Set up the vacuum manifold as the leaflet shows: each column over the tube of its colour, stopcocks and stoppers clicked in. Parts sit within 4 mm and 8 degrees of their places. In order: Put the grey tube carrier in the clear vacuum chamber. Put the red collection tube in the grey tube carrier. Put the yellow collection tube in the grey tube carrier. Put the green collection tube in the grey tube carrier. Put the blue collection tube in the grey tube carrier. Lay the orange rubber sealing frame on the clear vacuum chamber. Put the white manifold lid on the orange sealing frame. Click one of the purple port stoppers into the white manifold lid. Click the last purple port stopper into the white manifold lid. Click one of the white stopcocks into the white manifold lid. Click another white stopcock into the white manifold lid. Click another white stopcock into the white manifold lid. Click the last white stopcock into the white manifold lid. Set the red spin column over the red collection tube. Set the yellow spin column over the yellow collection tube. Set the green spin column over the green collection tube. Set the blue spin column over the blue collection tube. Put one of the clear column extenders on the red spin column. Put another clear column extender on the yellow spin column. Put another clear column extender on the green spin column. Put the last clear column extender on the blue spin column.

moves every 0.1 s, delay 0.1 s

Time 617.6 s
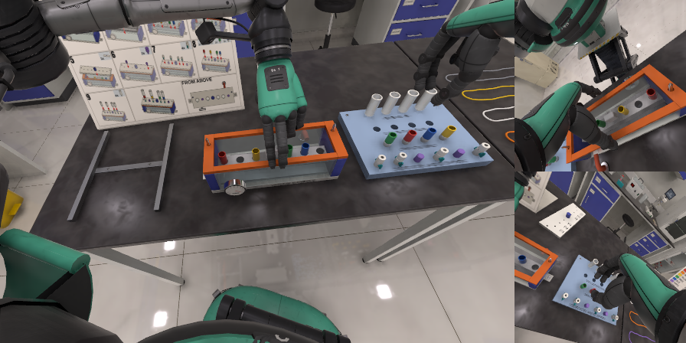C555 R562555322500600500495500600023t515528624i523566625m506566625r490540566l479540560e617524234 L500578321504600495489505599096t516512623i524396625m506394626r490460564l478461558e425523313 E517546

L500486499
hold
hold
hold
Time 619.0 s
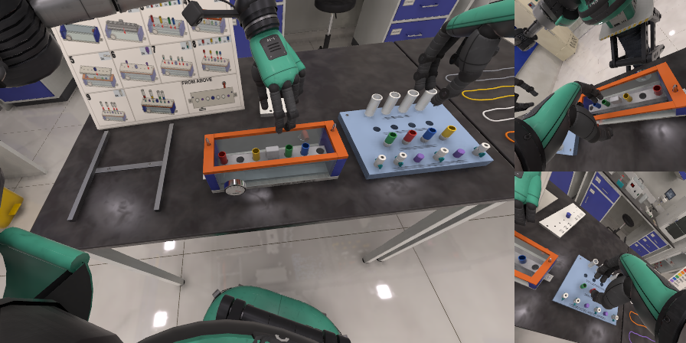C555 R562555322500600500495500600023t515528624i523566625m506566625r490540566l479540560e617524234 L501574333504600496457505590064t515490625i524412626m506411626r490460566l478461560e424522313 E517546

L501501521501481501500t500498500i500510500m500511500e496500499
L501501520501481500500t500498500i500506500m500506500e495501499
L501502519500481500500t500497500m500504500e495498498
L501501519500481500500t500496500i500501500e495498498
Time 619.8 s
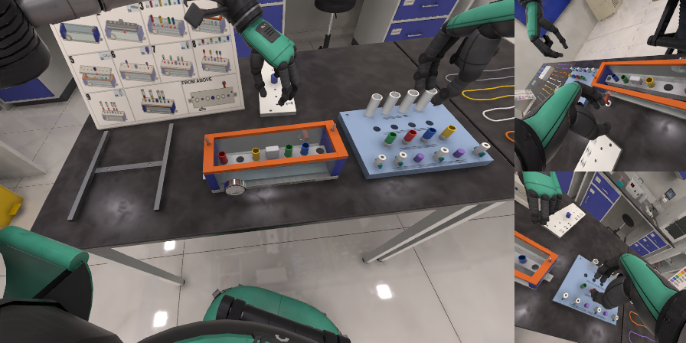C555 R561555322500600500495500600023t515528624i523566625m506566625r490540566l479540560e617524234 L502576351504600497415505552033t515477624i523430625m506430625r490460566l478461559e421522312 E517546

L501502518501481501500m500497501r500500501l500500501
L501501518500481501500i500499500e497496498
L501501518500481500500e497495498
L501501518500481500500e498494498
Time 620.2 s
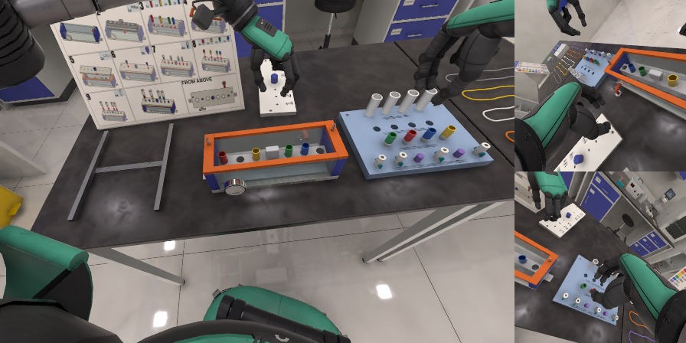C555 R562555322500600500495500600023t515528624i523566625m506566625r490540566l479540560e617524234 L502576359503600498404503527036t515478624i523428625m506428625r490460566l479461560e420521311 E517546

L501501518500481500500
L501501518500481500500
L501502518501481500500
L501502518501481501500
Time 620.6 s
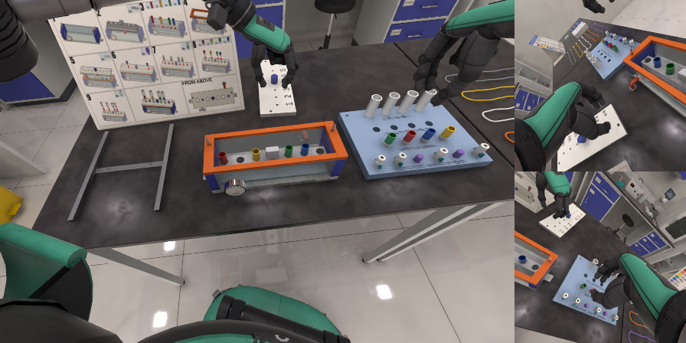C555 R562555322500600500495500600023t515528624i523566625m506566625r490540566l479540560e617524234 L503577366503600499400503500036t515479625i523428625m506428625r490460566l479461560e419520311 E517546

L501501518500481501500
L501501519500481500500
L501502519501481500500e507489500
L501503519501480500500
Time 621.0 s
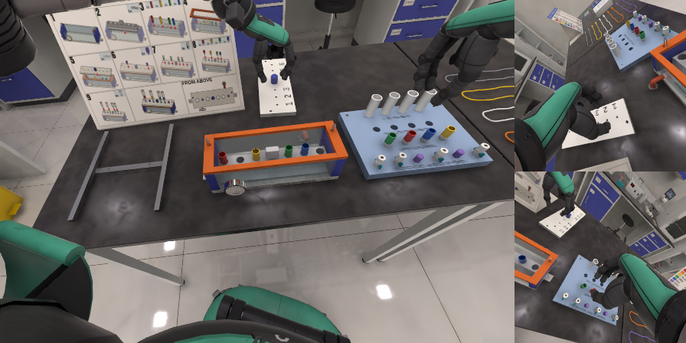C555 R562555322500600500495500600023t515528624i523566625m506566625r490540566l479539560e617524234 L503578374503600499404502474036t515479625i523428625m506428625r490460566l479461560e421518311 E517546

L501501519500480500500
L501502520500481501500
L501503521500481501500
L502504521500481501500e514499502
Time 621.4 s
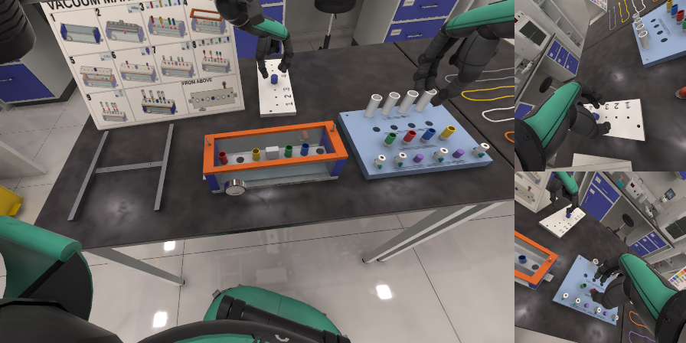C555 R562555322500600500495500600023t515528624i523566625m506566625r490540566l479540560e617524234 L503580382502600500414501448036t515479625i523428625m506428625r490460566l479461560e425514311 E517546

L502504521500481501500e515504504
L501504522501481501500e517503504
L502505523501481500500e519506505
L502506523501481500500e520507504
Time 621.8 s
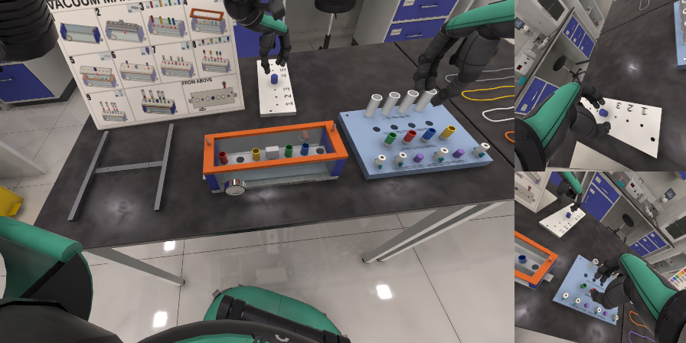C555 R562555322500600500495500600023t515528624i523566625m506566625r490540566l479540560e617524234 L504581391501600499431500427036t515479625i523428625m506428625r490460566l479461560e432515313 E517546

L501511520500483501500e521510504
L501513516500486501500e519510503
L501510509500492500500e511508502
L500504503501497500500
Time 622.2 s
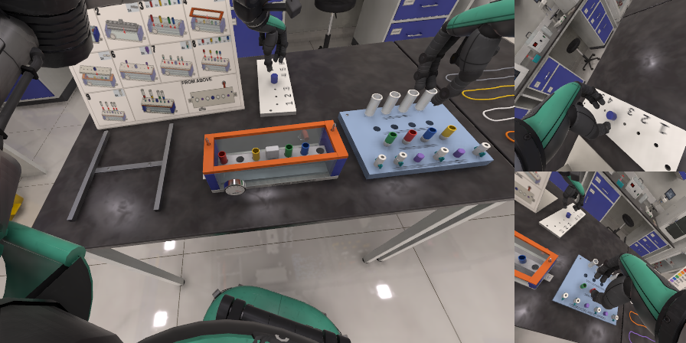C555 R561555322500600500495500600023t515528624i523566625m506566625r490540566l479540560e617524234 L504584399500600500449500414036t515479625i523428625m506428625r490460566l479461560e440518314 E517546

hold
hold
L500510500
L500520500
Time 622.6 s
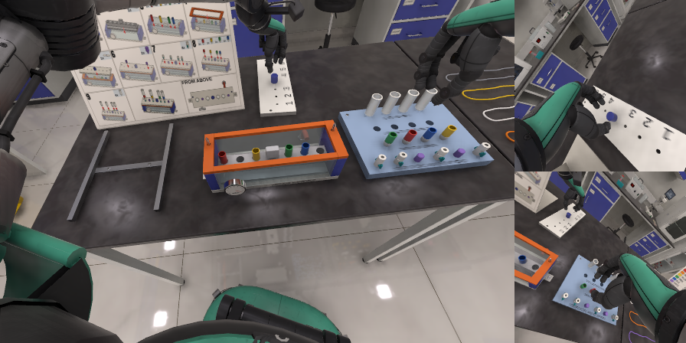C555 R561555322500600500495500600023t515528624i523566625m506566625r490540566l479540560e617524234 L504586400500600500453500412036t515479625i523428625m506428625r490460566l479461560e441519315 E517546

L500526500
L500522500
L500514499
hold
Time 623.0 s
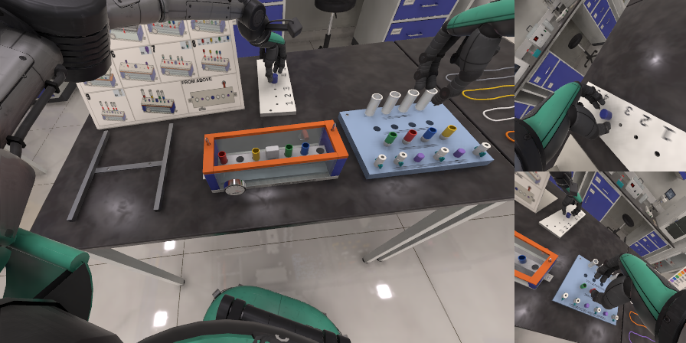C556 R561555322500600500495500600023t515528624i523566625m506566625r490540566l479540560e617524234 L504595400500600500453500412036t515479625i523428625m506428625r490460566l479461560e442523315 E517546

hold
Lt500496500i500502500m500503500
Lt500494500i500504500m500505500
Li500504500m500505500
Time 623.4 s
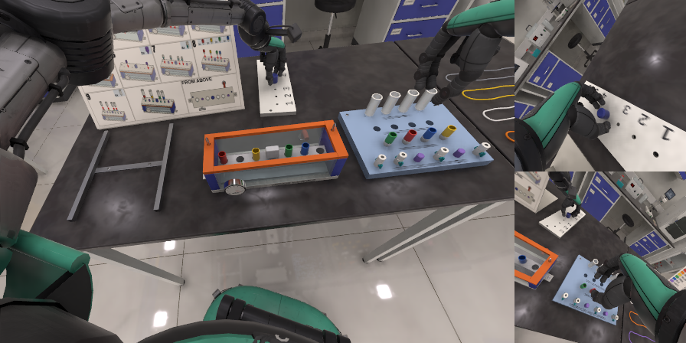C555 R561555322500600500495500600023t515528624i523566625m506566625r490540566l479540560e617524234 L505596400500600500453500412033t515477625i523429625m506429625r490460566l479461560e442524315 E517546

Lt500495500i500504500m500505500
Lt500495500i500504500m500505500
Li500504500m500505500
Lt500496500i500504500m500505500
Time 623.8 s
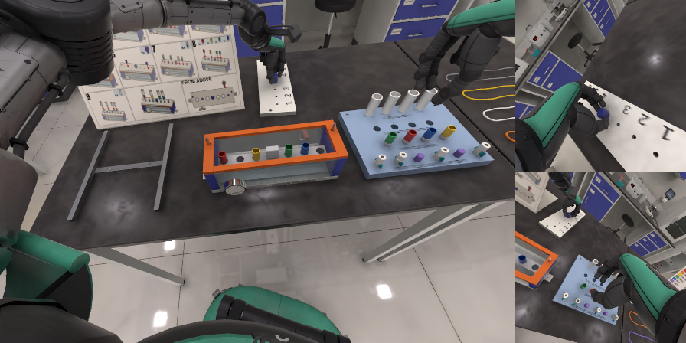C556 R561555322500600500495500600023t515528624i523566625m506566625r490540566l479540560e617524234 L505596400500600500453500412021t515470625i523434625m506436626r490460566l479461560e442524315 E517546

Lt500500499i500504501m500506500
Li500504500m500501499
Li500506500m500500499
Lt500499500i500502499m500502499
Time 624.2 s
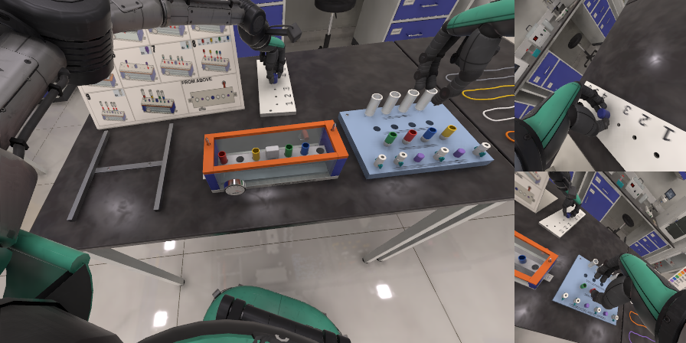C556 R561555322500600500495500600023t515528624i523566625m506566625r490540566l479540560e617524234 L504596400500600500453500412018t515471624i524438626m506439626r490460566l479461560e442524315 E517546

Lt500494499i500503499m500505499r500500499l500500499
Lt501489497i499504498m500507498r500500497l500500497
Lt501489497i499505498l501500497
L500498500r500500497
L500491500r500500497l501499498
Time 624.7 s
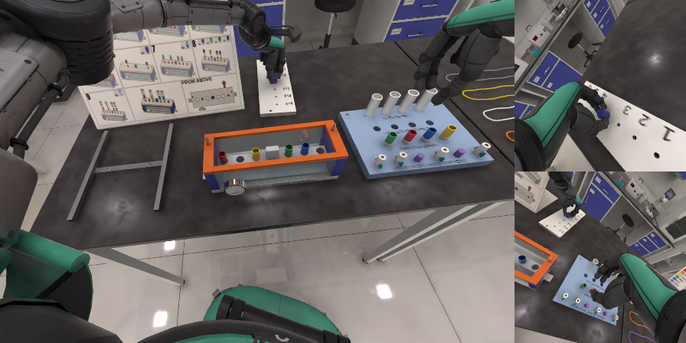C556 R561555322500600500495500600023t515528624i523566625m506566625r490540566l479540560e617524234 L504596400500600500453500412016t515470624i524440625m506440626r490460563l479461557e442524315 E517546

L500482499500501500500l501500498
L499469493500507500500t501488497i499505499r500500497l500500498
L499461485500513500500t501487496i499506498m499507497l500500498e479483496
L498461477500517500500t501486496i499507498m499508497r500499497l500500498e474482495
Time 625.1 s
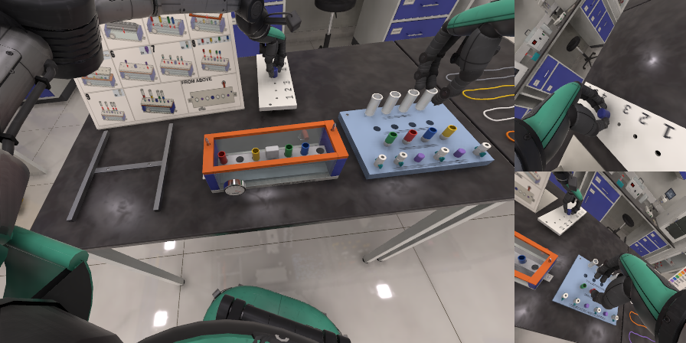C556 R561555322500600500495500600023t515528624i523566625m506566625r490540566l479540560e617524234 L504590399500600500450500414016t516470624i524439625m506440626r490460561l479460555e439521315 E517546

L498467471500518500500l500499498e471484493
L498475468499518500500r500499498l500499498e471489492
L499478467499519500500e474491492
L499482466499519500500r499499499l500499499
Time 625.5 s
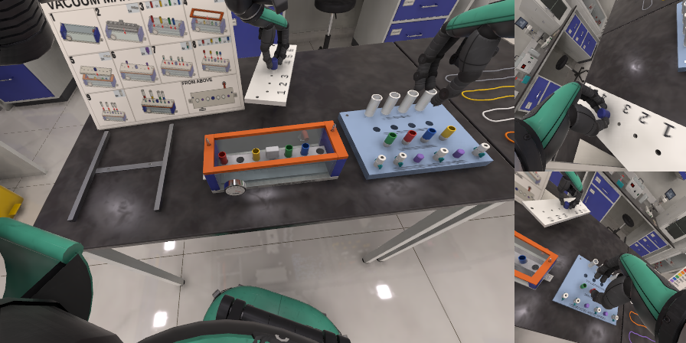C555 R562555322500600500495500600023t515528624i523566625m506566625r490540566l479540560e617524234 L504577387500600500428500430015t516469624i524440625m506440626r490459557l479459552e428515312 E517546

L498484466500519500500
L498486466500519500500
L498487466499519500500r500499499
L498488466499519500500
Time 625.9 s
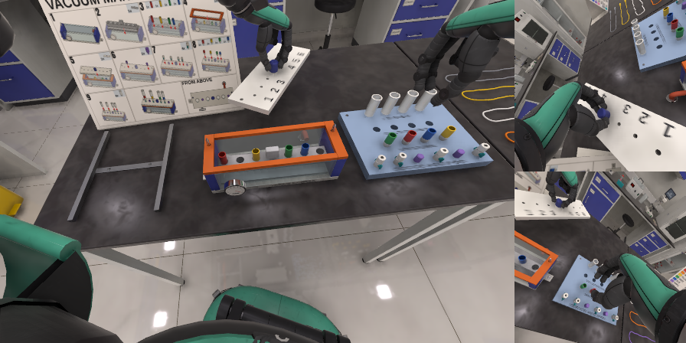C555 R562555322500600500495500600023t515528624i523566625m506566625r490540566l479540560e617524234 L503571374500600501413500452015t516469624i524440625m506440626r490458557l478459551e418514309 E517546

L498489466499519500500e485500494
L498490466499519500500
L498491466499519500500
L498493465499519500500
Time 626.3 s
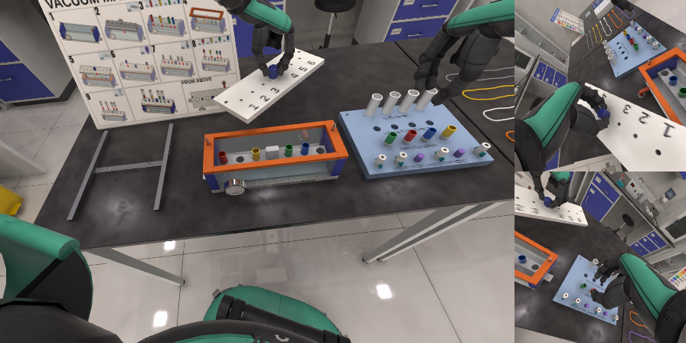C556 R562555322500600500495500600023t515528624i523566625m506566625r490540566l479540560e617524234 L502567360500600501403500476015t516469624i524440625m506440626r490458556l478458551e412514306 E517546

L498493465499519500500
L499494464499519500500e490502495
L498494463499519500500e491500495
L498495461499519500500e492499495
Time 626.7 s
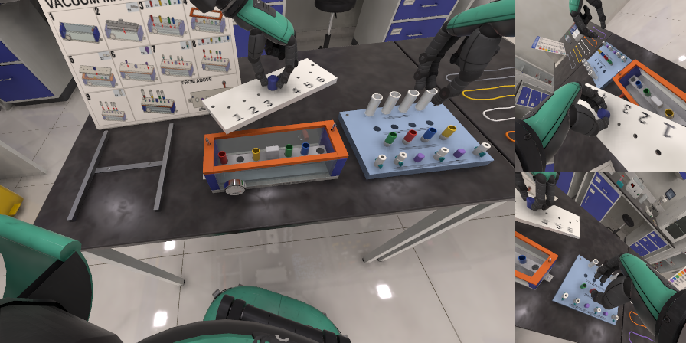C556 R562555322500600500495500600023t515528624i523566625m506566625r490540566l479540560e617524234 L501565346500600501400500502015t516469624i524440625m506440626r490458556l478458551e407516304 E517546

L498496460500519500500
L498498457500519500500
L497501457499518500500
L498506465499515500500t500487496m500508496
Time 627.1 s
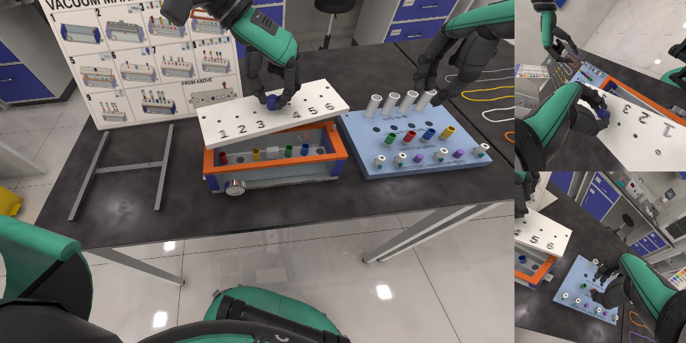C555 R562556322500600500495500600023t515528624i523566625m506566625r490540566l479540560e617524234 L500564330500600501404500528015t516469624i524440625m506440626r490458556l478458551e404517303 E517546

L499510475499511500500
L500508486
L500503494499502500500
hold
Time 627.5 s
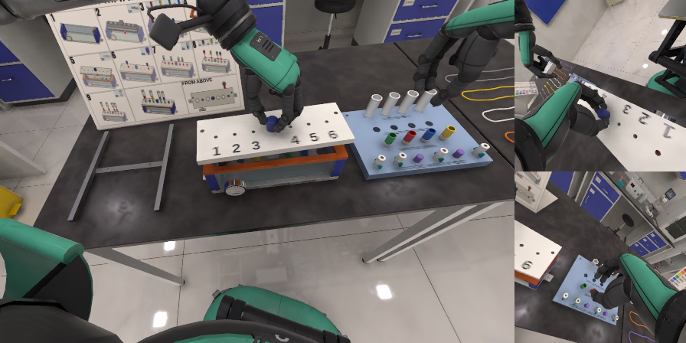C555 R562556322500600500495500600023t515528624i523566625m506566625r490540566l479540560e617524234 L500568321500600500409500541015t516469624i524440625m506441625r490458556l478458551e402519302 E517546

hold
L500500500500502500500
L500501501500503499500
L500502501500504498500
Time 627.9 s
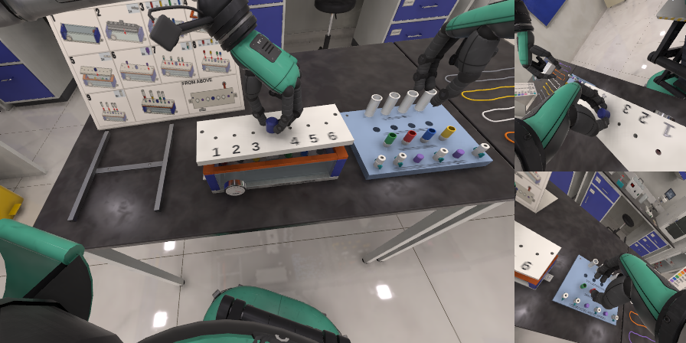C555 R562556322500600500495500600023t515528624i523566625m506566625r490540566l479540560e617524234 L500568321500600500409501542015t516469624i524440625m506441625r490458556l478458551e402520302 E517546

L500501501500503498500
L500500500500502499500
hold
hold
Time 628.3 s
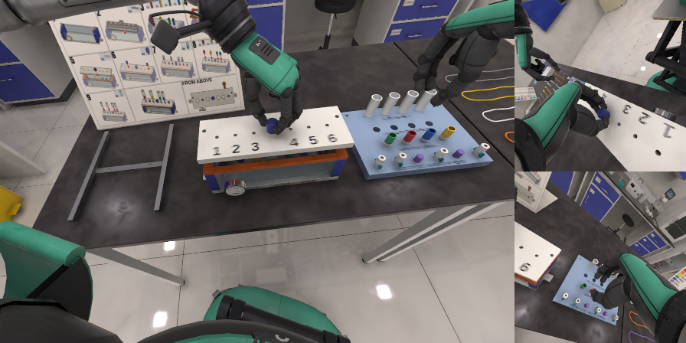C555 R562556322500600500495500600023t515528624i523566625m506566625r490540566l479540560e617524234 L500569321503600500411503546015t516469624i524440625m506441625r490458556l478458551e402521302 E517546

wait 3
L500498499
hold
hold
L500499499
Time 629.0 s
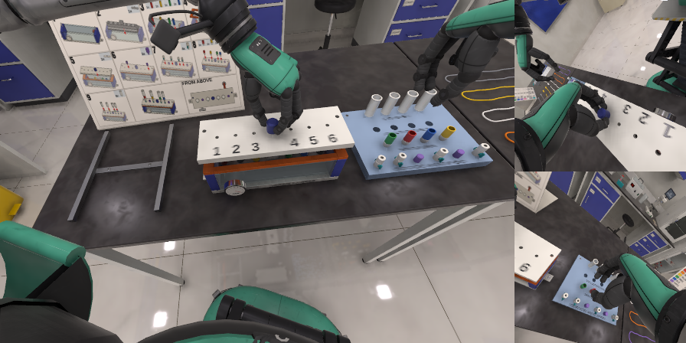C555 R562556322500600500495500600023t515528624i523566625m506566625r490540566l479539560e617524234 L500569321503600500411502546015t516469624i524440625m506441625r490458556l478458551e402521302 E517546

hold
L500499499499500500500e501496500
L500500500
L500502500499500501500
L500503500t499486496
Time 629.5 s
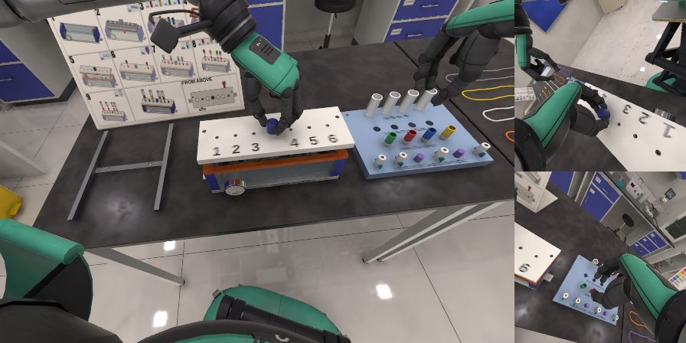C555 R562555322500600500495500600023t515528624i523566625m506566625r490540566l479540560e617524234 L500569321502600499411503546015t516469624i524440625m506441625r490458556l478458551e402520302 E517546

L499505499
L499506500
L500505500
L500502500
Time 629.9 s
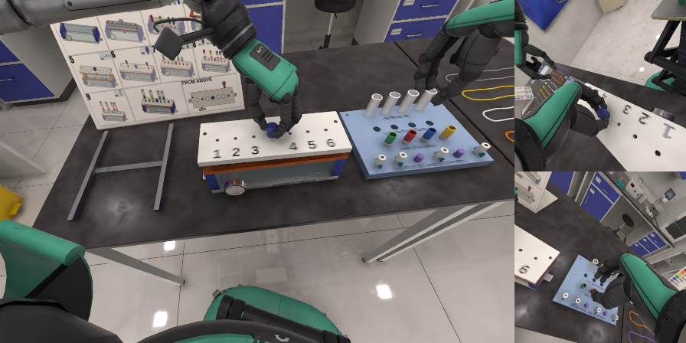C555 R562555322500600500495500600023t515528624i523566625m506566625r490540566l479540560e617524234 L500572321502600498411502546014t515469624i524440625m506441625r490458556l478458551e403520303 E517546

L500500499
hold
hold
L500505500500500499500
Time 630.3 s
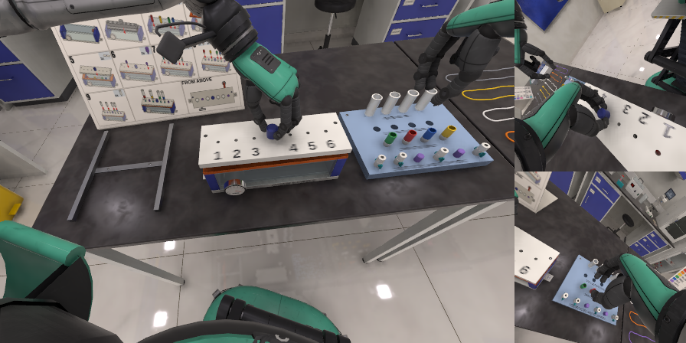C555 R562555322500600500495500600023t515528624i523566625m506566625r490540566l479540560e617524234 L500572321502600498411502546014t515469624i524440625m506441625r490458556l478458551e403521303 E517546

L500511500
L500509499
L500502499
hold
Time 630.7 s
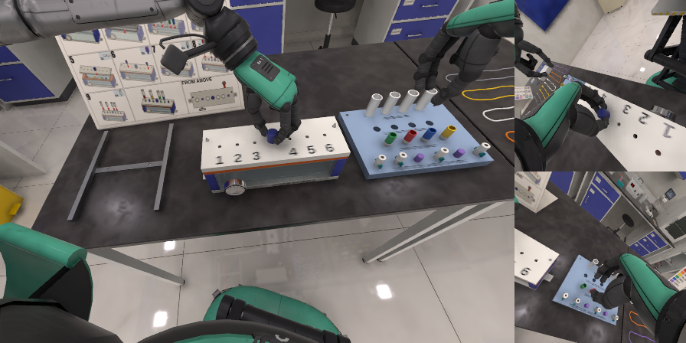C555 R562555322500600500495500600023t515528624i523566625m506566625r490540566l479540560e617524234 L500575321503600498411503545014t515469624i524440625m506441625r490458556l478458551e402522303 E517546

hold
L500500499t500493498i499503499m500504498
Lt500499500i500499500m500500501
Lt500501500m500499500
Lt500501500i500498500m500498500
Lt500502500i500498500m500498499
Lt500502500i500497500m500497500
L500500500t500508500i500491500m500490500r500500503l500501501
Li500491500m500490500r500501504l501502505
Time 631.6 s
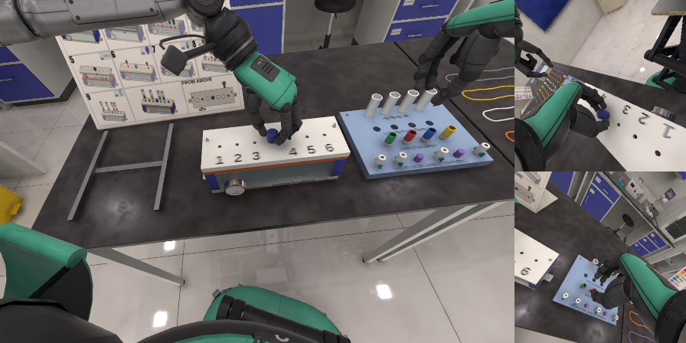C555 R562555322500600500495500600023t515528624i523566625m506566625r490540566l479540560e617524234 L500576321503600498411503546021t515473624i524437625m506437625r490458556l478458551e402522303 E517546

Lt500504500r500503504l500501504
Lr500501505l500501503
Lm501499500r500501505l500500502
hold
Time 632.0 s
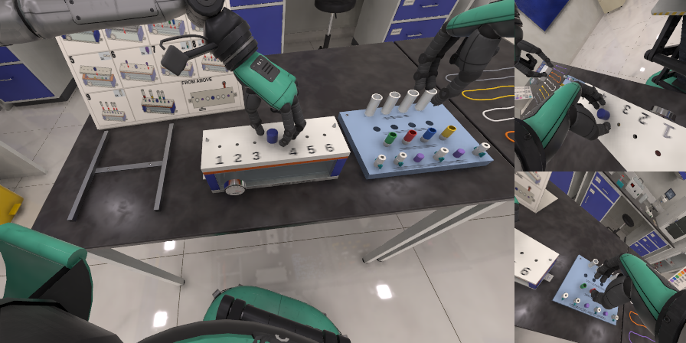C555 R562555322500600500495500600023t515528624i523566625m506566625r490540566l479540560e617524234 L500576321503600498411503546036t515479624i524428625m506428625r490460561l478460555e402522303 E517546

Ll501500502
Lr500500501
Lr500500501l500500502
hold
Ll500500501
R504505499500497500500t500501500i500499500m500499500 L499492500
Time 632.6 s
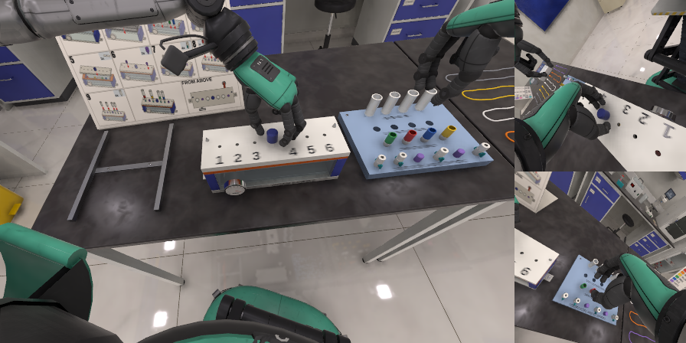C555 R562555322500600500495500600023t515528624i523566625m506566625r490540566l479540560e617524234 L500576321503600498411503546036t515479624i524428625m507427625r490460566l478460559e402522303 E517546

R510515498500493500500t500506499i500496499m500497499r500500499l500500499 L499479500
R516524497500488500500t500501500i500499500m500499500r500500501l500499500 L496468503500496500500
R519529497500485500500t500498500i500501500m500501500 L489465507500489500500e488487489
R519530497500484500500t500497501r500500501 L481468511500484500500
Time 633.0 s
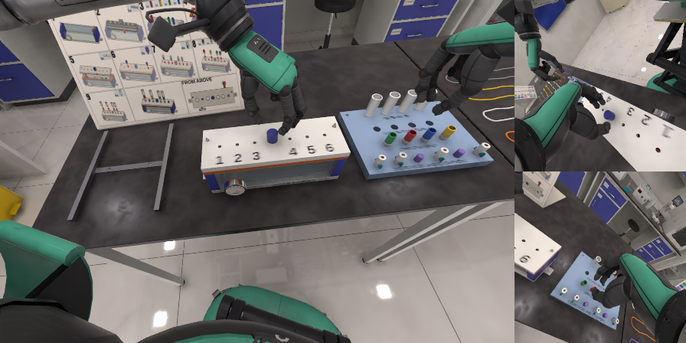C555 R566562322500600500483500599018t515531624i523564625m506564625r490540566l479539559e619527231 L499567322503600498409503542036t515479624i524428625m507427625r490460566l478461559e401521302 E517546

R517529497500483500500 L476473514500482500500
R516529496500483500500 L475479516500481501500
R516529497500483501500 L475483517500481501500
R516531497500483501500 L476485516500482501500
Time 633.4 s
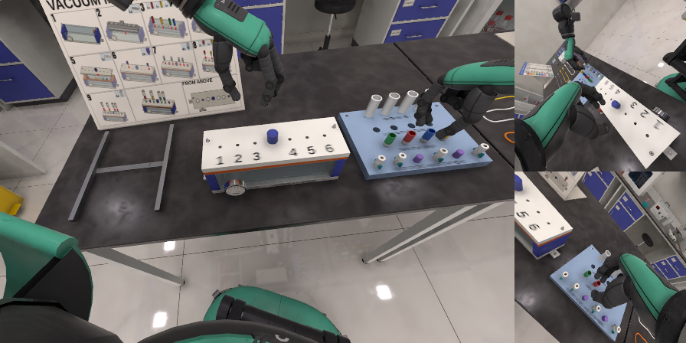C555 R573574321500600500460500592022t515528624i523565625m506566625r490540567l479539560e621532224 L490557328503600499402503518036t515479624i524428625m507427625r490460566l478461559e394518295 E517546

R514532498500484500500 L476486516500482500500
R510530498500487500500 L476487515500482500500
R505525499500492500500 L476488515500482501500
R502520499 L477488515500482501500
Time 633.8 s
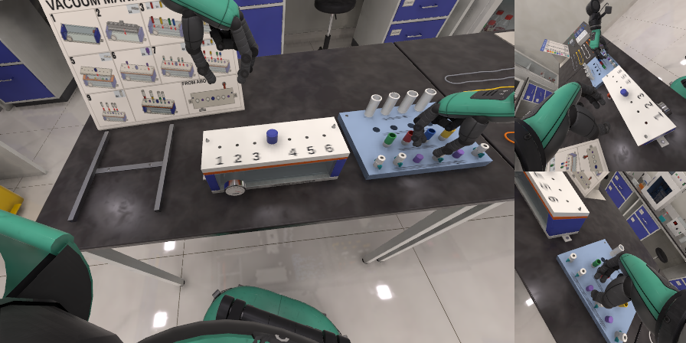C555 R578585320500600500444500583022t515528624i523565625m506566625r490540567l479539560e621536222 L481552334503600499400503495036t515479624i524428625m507427625r490460566l478461559e387519289 E517546

R500518500500499500500 L477489516500481501500
R500514500 L476489516500481500500
R500507500 L476490515500482500500
L476490515500482501500
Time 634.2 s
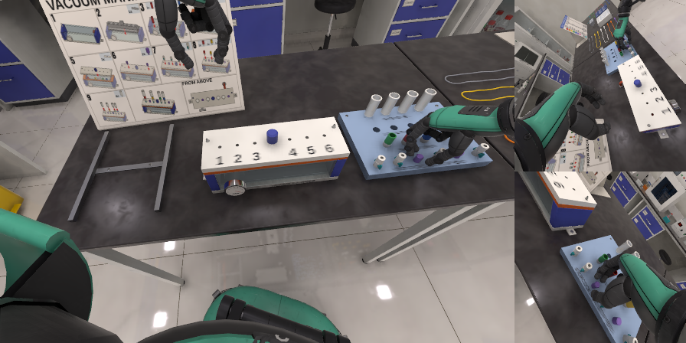C555 R578593320500600500441500581022t515528624i523565625m506566625r490540567l479539560e621538223 L470547341502600500406502466036t515479624i524428625m507427625r490460566l478461559e383521284 E517546

L476490516500482501500
L475489517500482501500
L474490517500482501500
L472490518500481501500
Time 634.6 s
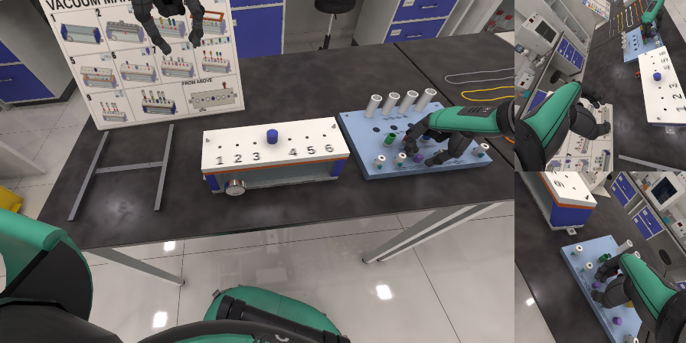C555 R578593320500600500441500581022t515528624i523565625m506566625r490540567l479539560e621538223 L460543348501600500418501443036t515479624i524428625m507427625r490460566l478461559e381522281 E517546

L471490519500481501500
L471490519500483500500e499497495
Re500497502 L473491517500486500500
L480493513501490501500
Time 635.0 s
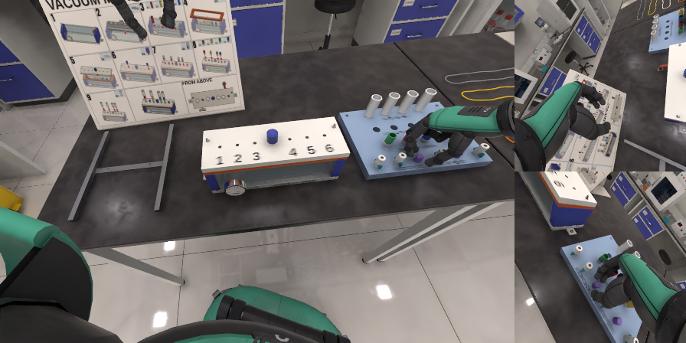C555 R578593320500600500441500581022t515528624i523565625m506566625r490540567l479539560e621538223 L450540354501600500433500426036t515479624i524428625m507427625r490460566l478461559e380522279 E517546

L490497506500495501500
hold
hold
hold
hold
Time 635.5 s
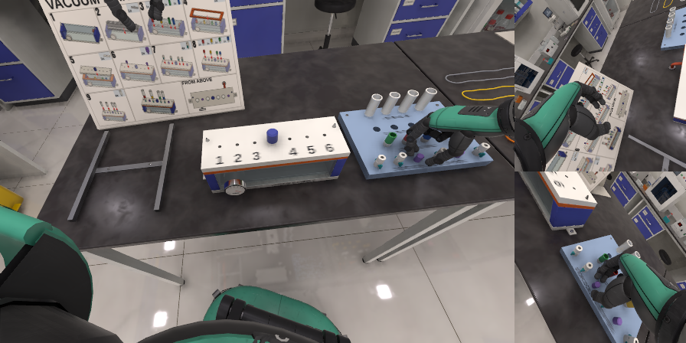C555 R578593320500600500441500581022t515528624i523565625m506566625r490540567l479539560e621537223 L444538358500600500440500420036t515479624i524428625m507427625r490460566l478461559e380521279 E517546

Rt500504500i500498500m500498500
Rt500506500i500496500m500496500 L500499500
hold
Rt500505500i500496500m500496500
Rt500504500i500496500m500496500
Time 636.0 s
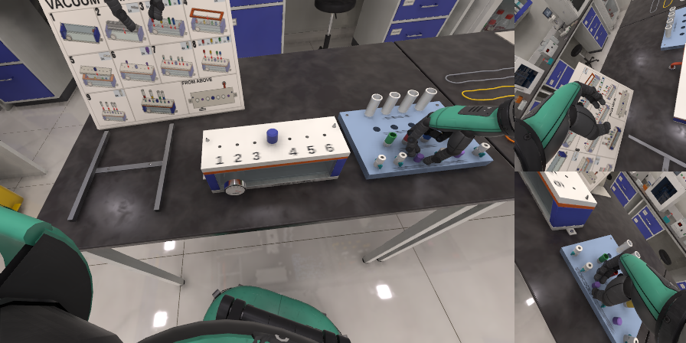C555 R578593320500600500441500581015t515533625i523563625m506563625r490540567l479539560e621537223 L444538358500600500440500420036t515479624i524428625m507427625r490460566l478461559e380521279 E517546

Rt500505500i500496500m500496500
Rt500500499i501500500m500496500
Ri500501500m500496501
Rt500502499i500499500m501500500
